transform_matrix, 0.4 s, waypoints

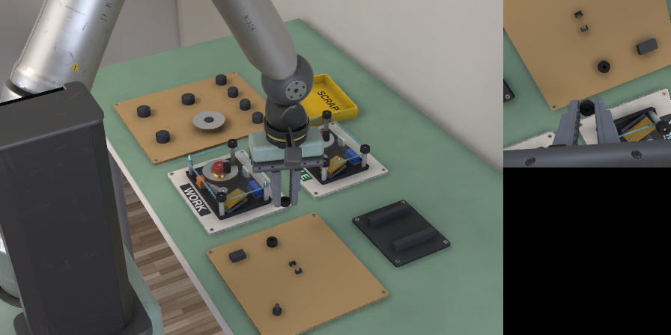R 59 -387 874, 0 1 -100, 32 95 1, 17. Base. Camera -770 95 1657, 71 -36 -60, -46 -89 -2
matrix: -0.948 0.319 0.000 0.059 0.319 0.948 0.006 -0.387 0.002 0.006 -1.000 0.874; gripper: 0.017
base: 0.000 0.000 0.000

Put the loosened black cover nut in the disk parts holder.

matrix: -0.580 0.814 0.001 0.040 0.814 0.580 0.003 -0.395 0.002 0.003 -1.000 0.826; gripper: 0.010
